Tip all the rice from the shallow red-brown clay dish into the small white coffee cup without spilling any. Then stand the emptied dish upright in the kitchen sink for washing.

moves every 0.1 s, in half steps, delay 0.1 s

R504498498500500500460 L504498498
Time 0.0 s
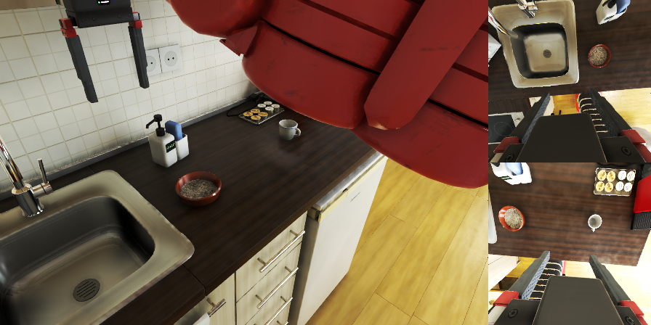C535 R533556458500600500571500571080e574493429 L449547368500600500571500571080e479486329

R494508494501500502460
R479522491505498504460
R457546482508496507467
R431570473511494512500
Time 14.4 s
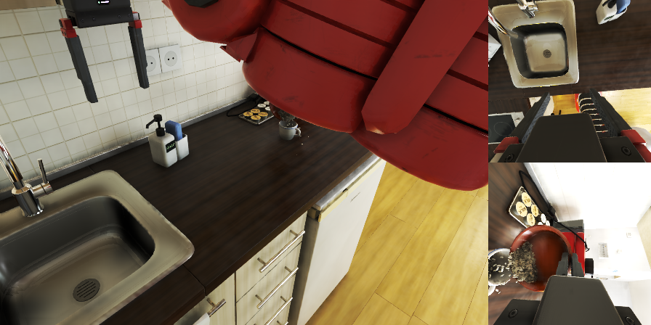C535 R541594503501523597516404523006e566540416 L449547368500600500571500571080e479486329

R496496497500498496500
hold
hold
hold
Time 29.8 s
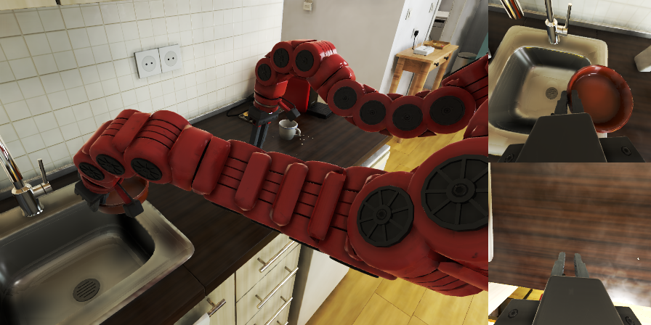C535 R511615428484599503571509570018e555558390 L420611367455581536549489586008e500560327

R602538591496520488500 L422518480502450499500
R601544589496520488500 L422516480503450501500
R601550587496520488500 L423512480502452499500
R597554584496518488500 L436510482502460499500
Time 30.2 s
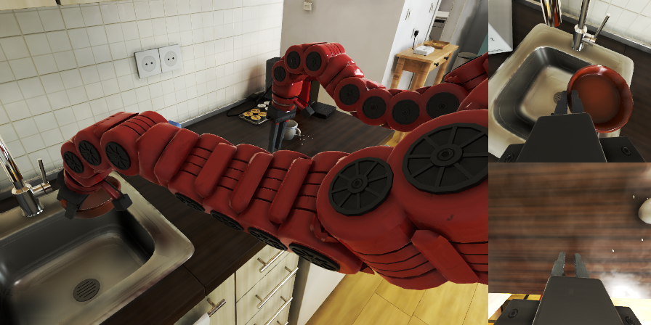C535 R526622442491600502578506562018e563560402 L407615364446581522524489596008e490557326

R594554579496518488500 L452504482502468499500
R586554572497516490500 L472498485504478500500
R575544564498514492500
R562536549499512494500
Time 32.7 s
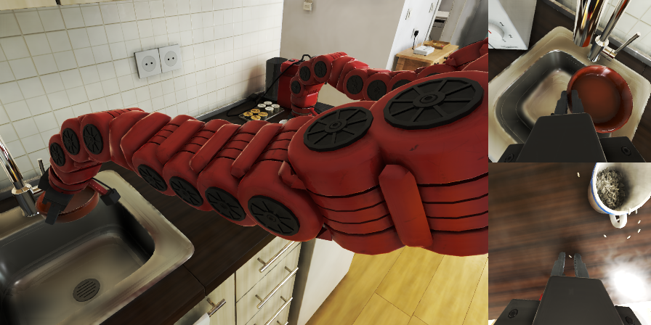C535 R547638461500600500587500550018e575560420 L398616362443581513506488599008e480551327

hold
R502504499
hold
R502502499
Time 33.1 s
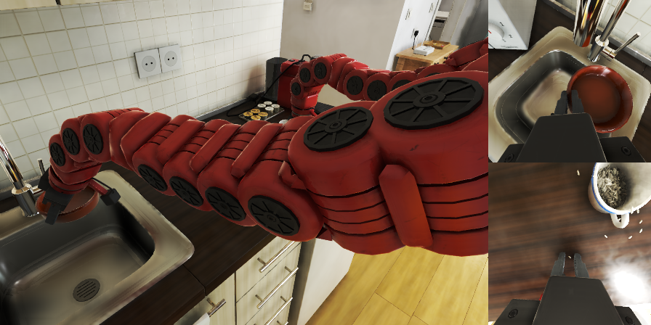C535 R547639461500600500587500550018e575561420 L398616362443581513506488599008e480551327

R502502499
R502504499
hold
R502498499
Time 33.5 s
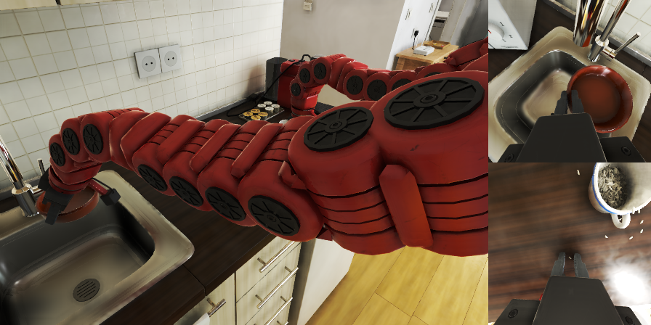C535 R547639461500600500587500550018e575561420 L398616362443581513506488599008e480551327

hold
hold
L504494498
hold
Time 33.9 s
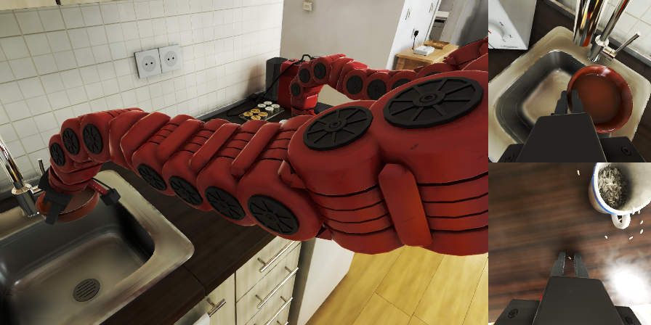C535 R547639461500600500587500550018e575561420 L398616362443581513506488599008e480551327

hold
R504498498500500500491
hold
hold
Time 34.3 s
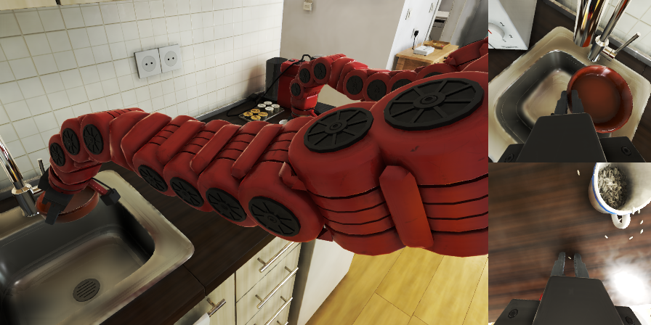C535 R547639461500600500587500550018e575561420 L398616362443581513506488599008e480551327

hold
hold
R502498499500500500493
hold
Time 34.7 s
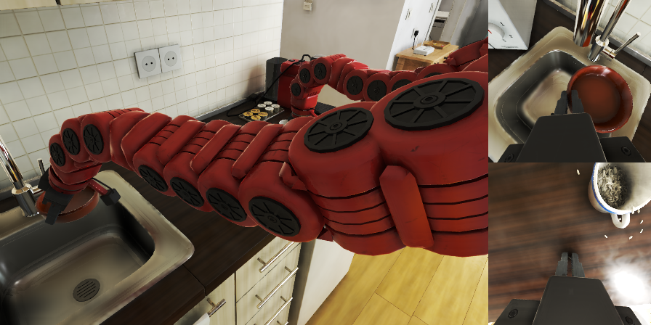C535 R547639461500600500587500550001e575561420 L398616362443581513506488599008e480551327

hold
R501494497
R501488497
R502472499
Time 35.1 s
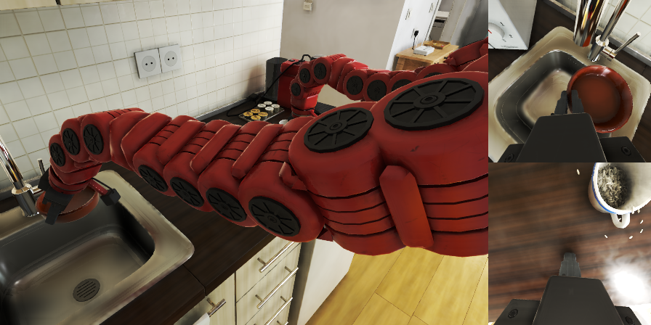C535 R547639461500600500587500550000e575561420 L398616362443581513506488599008e480551327

R502460499
R501452502
R500456500
R502468499
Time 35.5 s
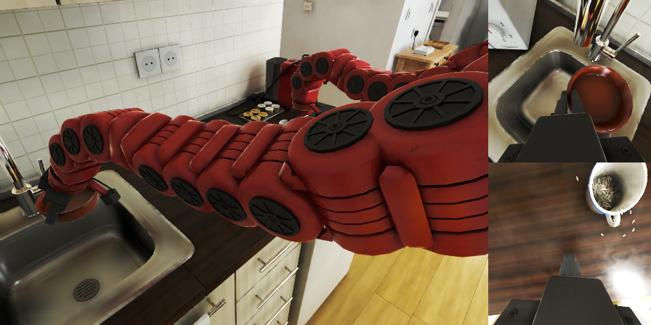C535 R547634461500600500587500550000e575560419 L398616362443581513506488599008e480551327

hold
hold
hold
hold
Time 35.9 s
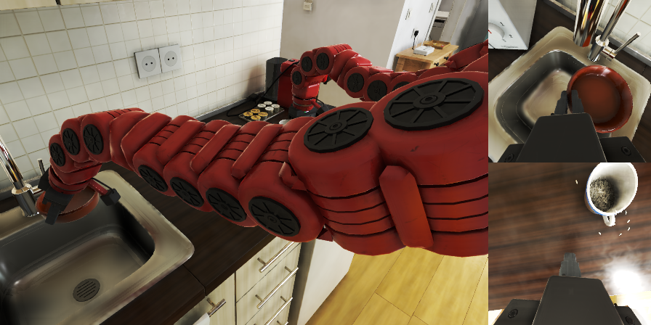C535 R547631461500600500587500550000e574559419 L398616362443581513506488599008e480551327

hold
hold
hold
hold
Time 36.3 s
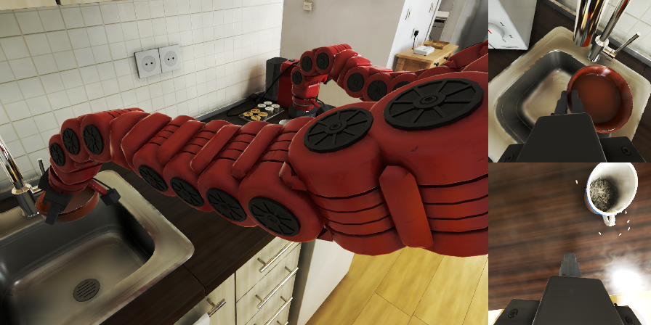C535 R547631461500600500587500550000e574559419 L398616362443581513506488599008e480551327

hold
hold
hold
hold
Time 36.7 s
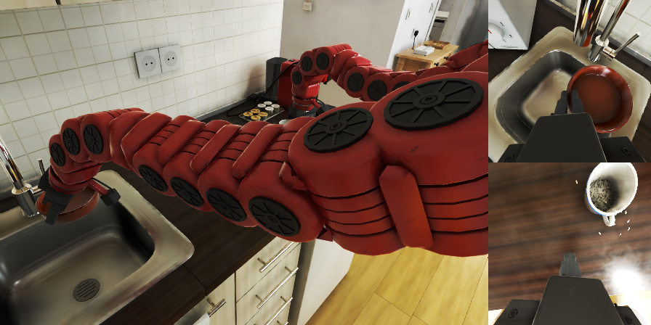C535 R547631461500600500587500550000e574559419 L398616362443581513506488599008e480551327

hold
hold
hold
hold
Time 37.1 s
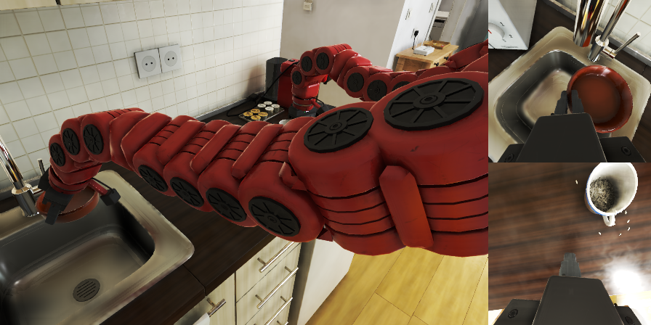C535 R547631461500600500587500550000e574559419 L398616362443581513506488599008e480551327

hold
hold
hold
hold
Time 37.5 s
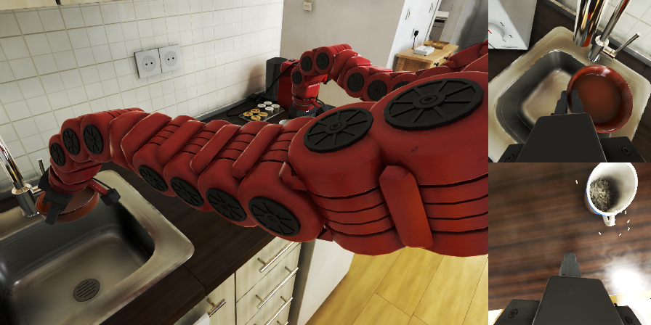C535 R547631461500600500587500550000e574559419 L398616362443581513506488599008e480551327

hold
hold
hold
hold
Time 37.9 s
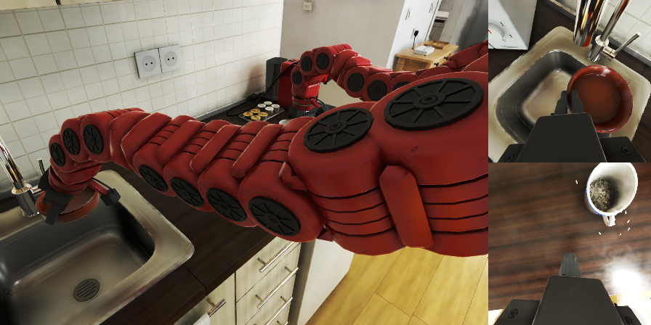C535 R547631461500600500587500550000e574559419 L398616362443581513506488599008e480551327

hold
hold
hold
hold
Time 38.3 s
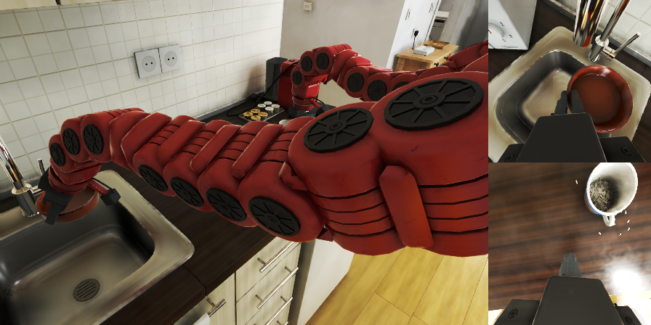C535 R547631461500600500587500550000e574559419 L398616362443581513506488599008e480551327

hold
hold
hold
hold
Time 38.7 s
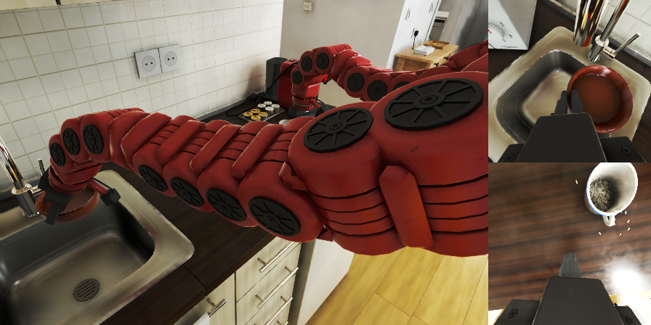C535 R547631461500600500587500550000e574559419 L398616362443581513506488599008e480551327

hold
hold
hold
hold
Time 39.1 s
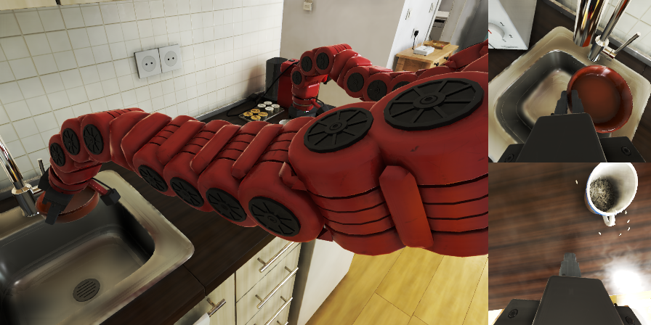C535 R547631461500600500587500550000e574559419 L398616362443581513506488599008e480551327

hold
hold
hold
hold
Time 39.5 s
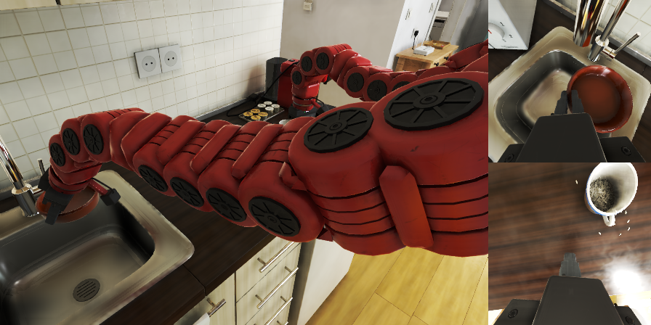C535 R547631461500600500587500550000e574559419 L398616362443581513506488599008e480551327

hold
hold
hold
hold
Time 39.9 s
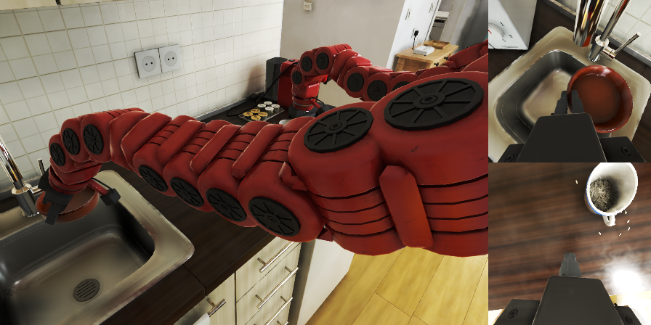C535 R547631461500600500587500550000e574559419 L398616362443581513506488599008e480551327

hold
hold
hold
hold
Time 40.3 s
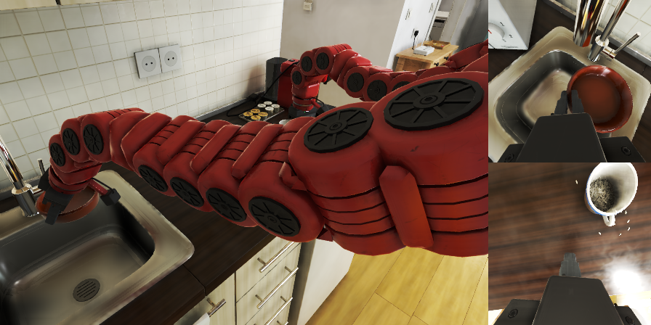C535 R547631461500600500587500550000e574559419 L398616362443581513506488599008e480551327

hold
hold
hold
hold
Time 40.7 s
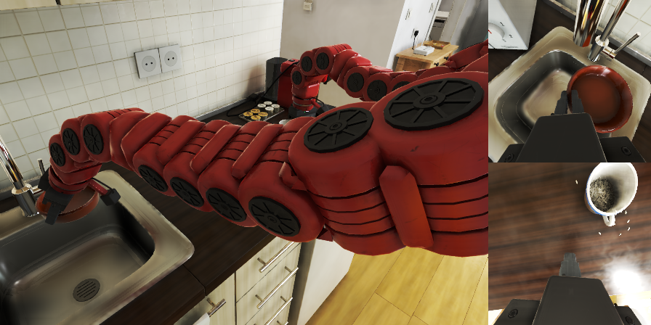C535 R547631461500600500587500550000e574559419 L398616362443581513506488599008e480551327

hold
hold
R500486518505500502500
R497474540510502506500
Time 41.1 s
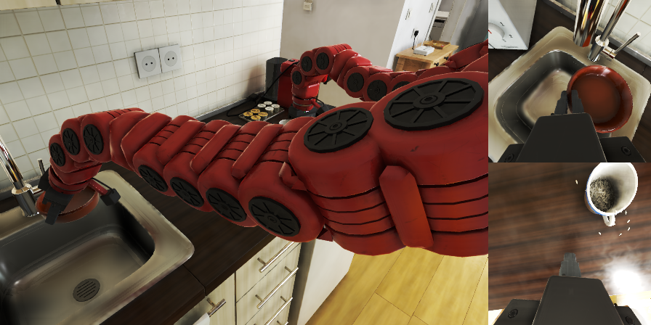C535 R547631461500600500587500550000e574559419 L398616362443581513506488599008e480551327

R493456567516502509500
R491446591520502512500
R490446605525502514500
R491456611526502515500
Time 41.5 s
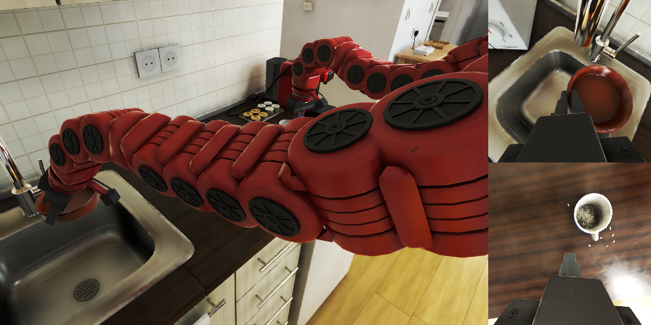C535 R545625472495600508587500549000e575555423 L398616362443581513506488599008e480551327

R489476608526502515500
R490494596525502514500
R495512568519500510500
R498516544514500509500
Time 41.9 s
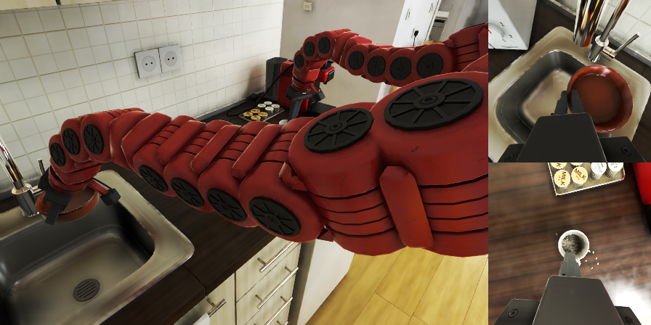C535 R543622488488597521588500548000e577549430 L398616362443581513506488599008e480551327

R502514521
hold
hold
hold
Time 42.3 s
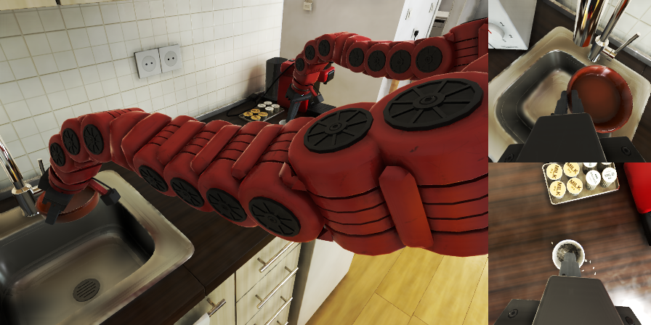C535 R543624493486596525587500548000e578548433 L398616362443581513506488599008e480551327

hold
hold
hold
R502500495
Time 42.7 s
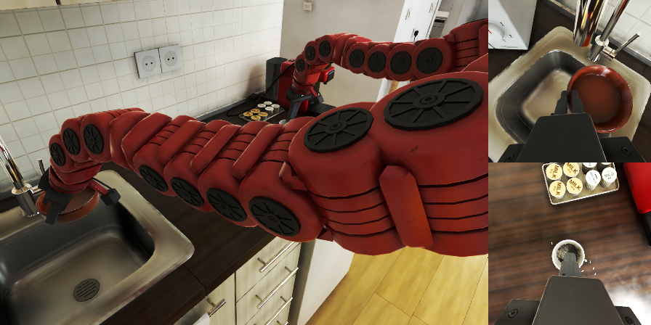C535 R543624493486596526588500548000e578548432 L398616362443581513506488599008e480551327

hold
hold
R503498496
hold
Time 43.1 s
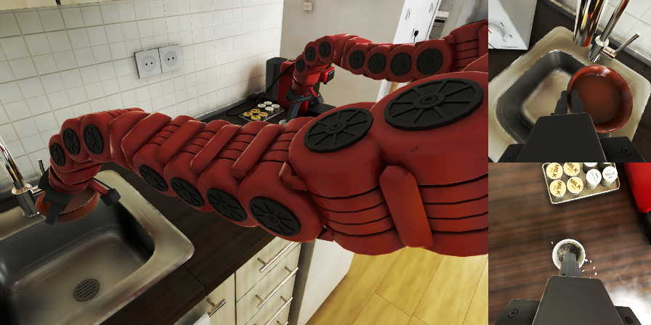C535 R543624492486596525587500548000e578549432 L398616362443581513506488599008e480551327

hold
hold
hold
hold
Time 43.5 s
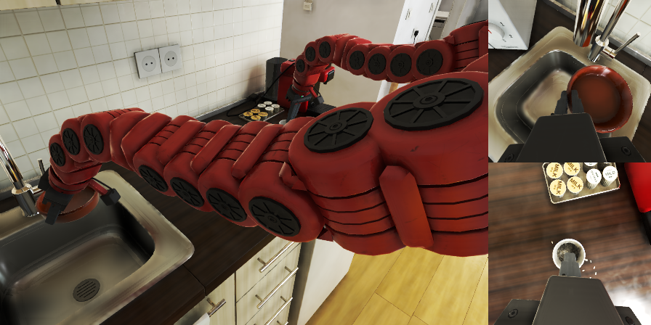C535 R543624492486596525587500548000e578549432 L398616362443581513506488599008e480551327

R502496499500500500518
hold
hold
R503498496
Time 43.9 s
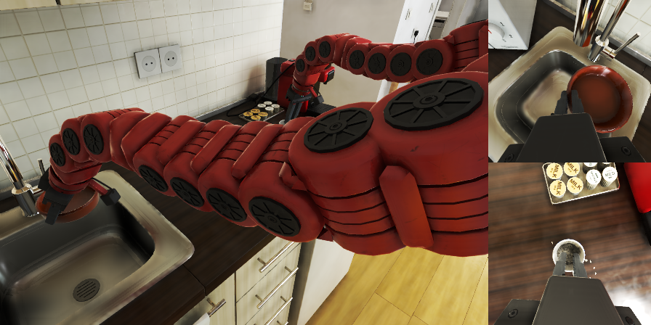C535 R543624492486596525587500548018e578549432 L398616362443581513506488599008e480551327

hold
hold
hold
hold
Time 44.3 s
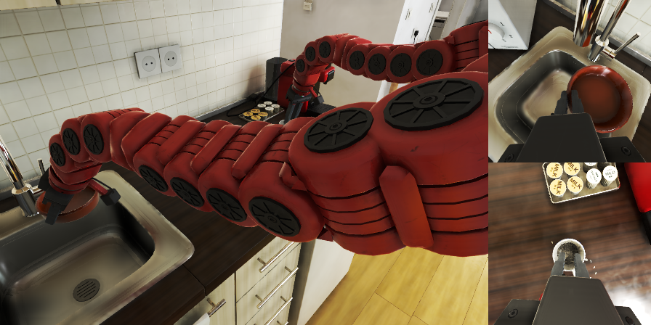C535 R543624492486596525587500548018e578549432 L398616362443581513506488599008e480551327

hold
hold
R503496501
hold
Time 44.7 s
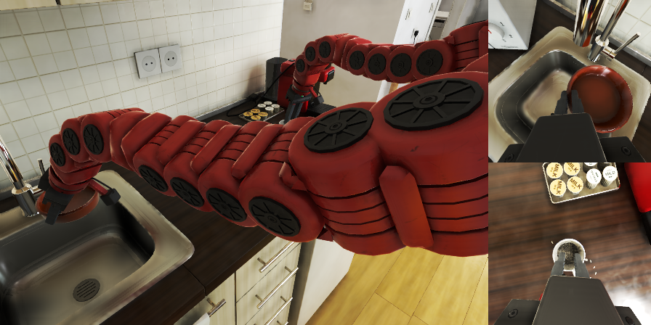C535 R543624492486596525587500548018e578549432 L398616362443581513506488599008e480551327

hold
hold
hold
hold
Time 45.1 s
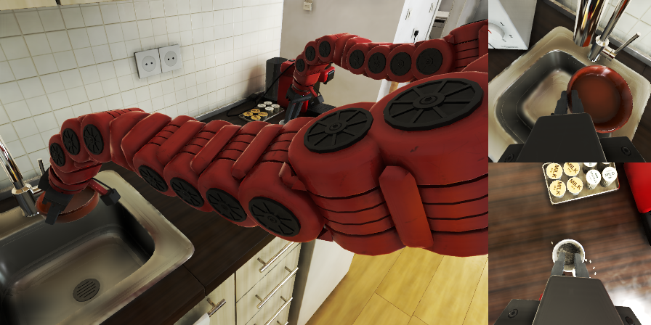C535 R543624492486596525587500548018e578549432 L398616362443581513506488599008e480551327

hold
hold
hold
hold
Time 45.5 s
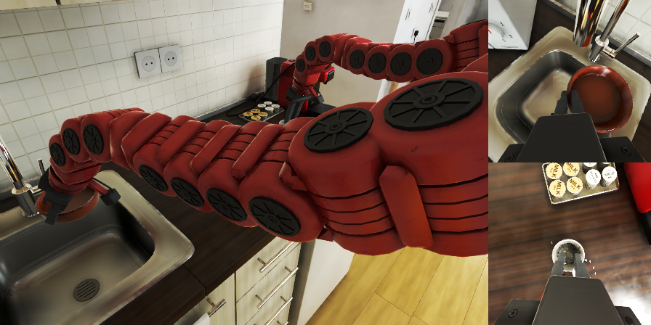C535 R543624492486596525588500548018e578549432 L398616362443581513506488599008e480551327

hold
hold
R507488496500496500512
R516482492499492498540
R533478485495484496540
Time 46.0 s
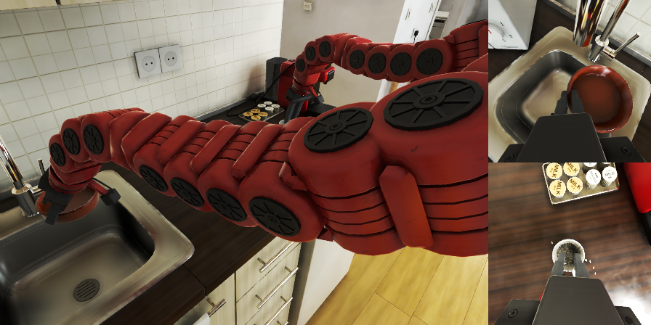C535 R543624492486596525587500549018e578549432 L398616362443581513506488599008e480551327

R549480481493478495540
R571492471489470492538
R582502468488466490500
R578510468488468490500
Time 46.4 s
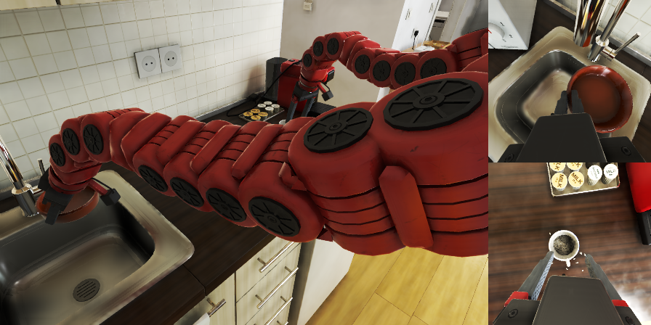C535 R550621489486597521582500557071e583552430 L398616362443581513506488599008e480551327

R566508474491472491500
R543506482493482495500
hold
hold
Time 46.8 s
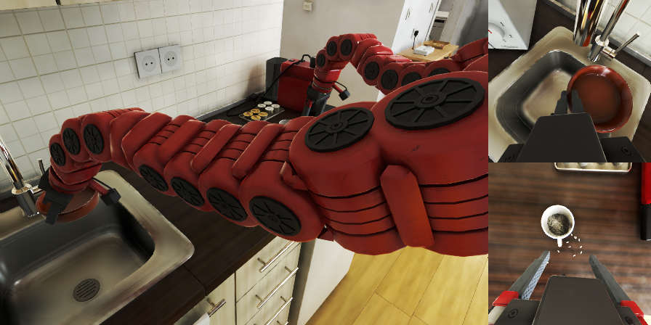C535 R560623485488598514572499570080e589555429 L398616362443581513506488599008e480551327

hold
hold
hold
hold
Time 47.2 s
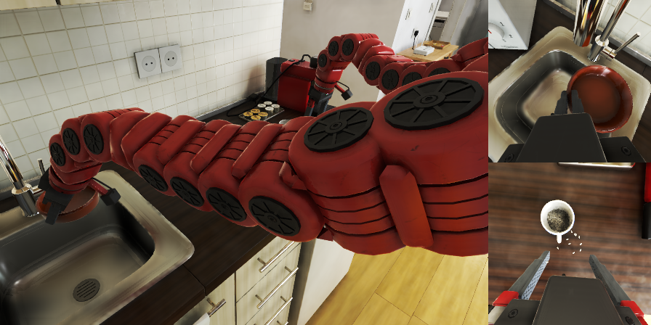C535 R561623484488598512571500571080e589555430 L398616362443581513506488599008e480551327

R502496499
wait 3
Re497502504 Le495500503
hold
Re497506504 Le496504502
Re497506504 Le496504502
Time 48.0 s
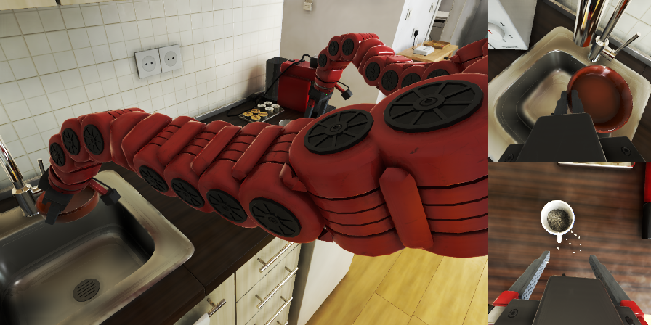C535 R561623484488598512571500571080e589556430 L398616362443581513506488599008e480552327

Re497506504 Le496506502
hold
Re495506503 Le496508502
Re492508502 Le496510502
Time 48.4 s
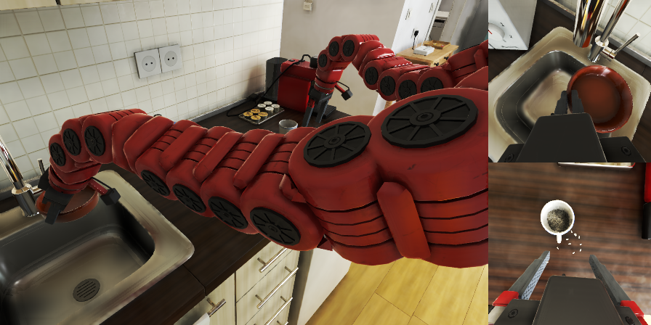C535 R561623484488598512571500571080e590557430 L398616362443581513506488599008e480553327

Re492512502 Le496512502
R504498498e492516502 L502494499e496514502
Re494520506 Le496514502
Re488514504
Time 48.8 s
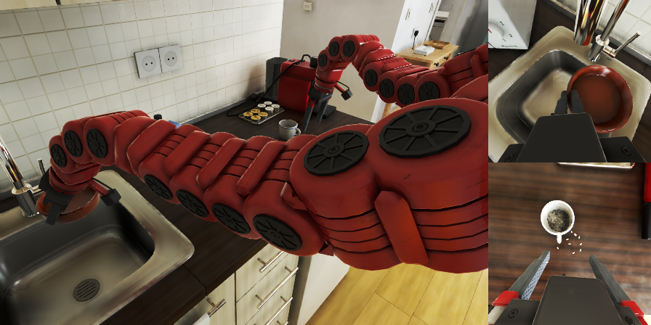C535 R561623484488598513571500571080e590559430 L399616362443581513506488599008e481555327

R500494500e494510506 L502494499e496510505
R500494500e487514505 Le497508504
R500494500e489512506 Le497504506
Re483512502 L504498498
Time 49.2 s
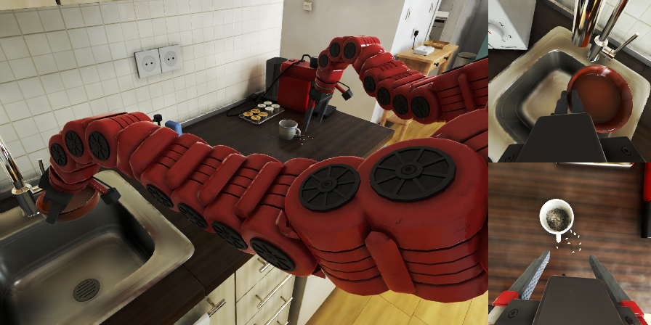C535 R562623484488598513571500571080e591561431 L398615362443581513506488599008e481558328

Re485510501 Le498512505
R502498499e486512503 L503496501e496514505
Re486514503 L502496499e495512503
Re488508504 Le493500499
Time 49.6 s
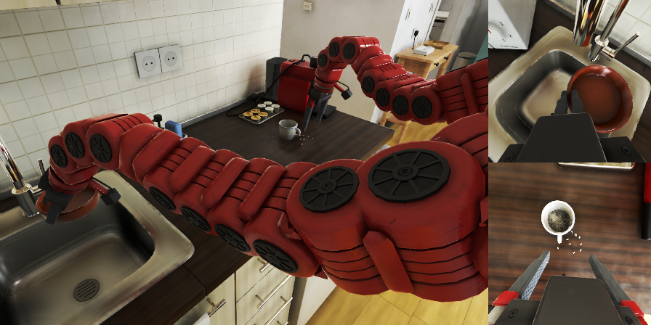C535 R561623484488598513571500571080e590562431 L398616362444581514506488599008e482560328

Re490520507 Le493508499
Re484522504
R500496500e485520506 L502494499e494514501
Re481514503 Le492514502
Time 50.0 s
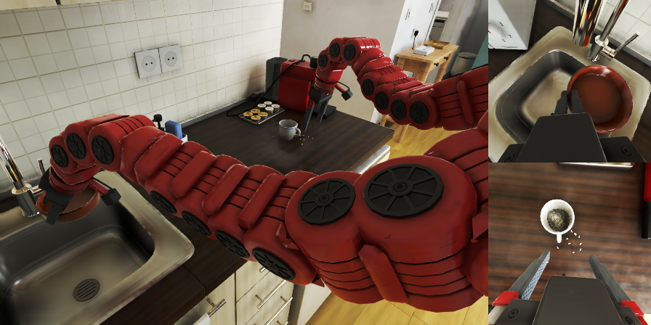C535 R562623484488598513571499570080e590565431 L398616362443581513506488599008e482562328

R501496497 L502496499
Re481516503 Le495514503
Re490516507 L504496498e496510505
Re486520508 Le496508505
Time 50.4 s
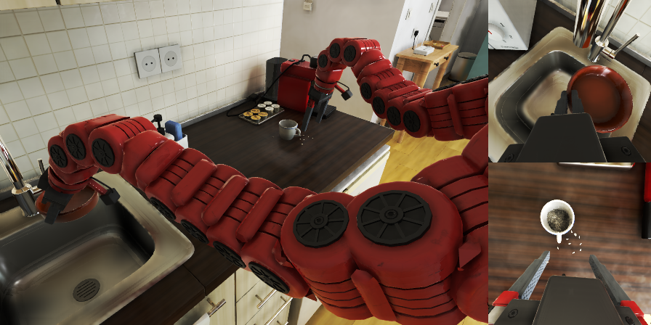C535 R562623484488598513571500570080e591566432 L398615362443581513506488599008e481565329

Re477526503 L504496498e494514501
R500496500e477524503 Le492516502
Re481508503 L501494502e492510502
Re485506501 Le491506500
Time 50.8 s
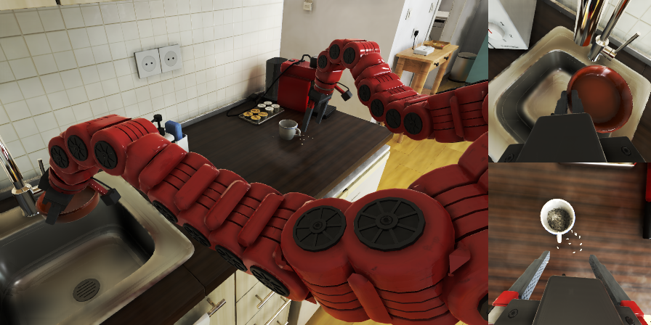C535 R561623484488598513571499571080e589569432 L399615362443581513506488599008e481567329

Re485506501 L502498499
Re485506501
R502498499e488502502 Le494496497
R502498499e494514510 Le491504496
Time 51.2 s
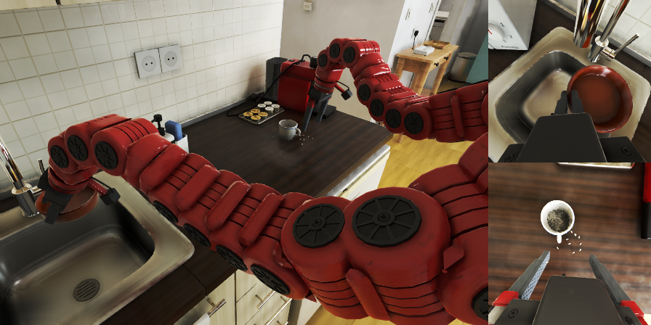C535 R561623484488598513571499571080e589569432 L398615362443581513506488599008e481567330

Re482504500
R502492499e481500499 Le491512500
Re482492496 Le492510502
R502498499e498492501 L504494498e492512502
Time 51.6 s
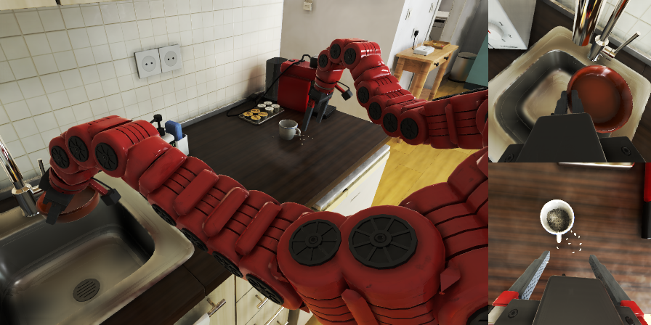C535 R561623484488598513571500571080e590570433 L398616362443581513506488599008e481569329

R501494497e498494501 L502498499e491514500
Re496492500 Le492510502
R502488499e490496498 L503494501e492508502
Re487496498 Le494506501
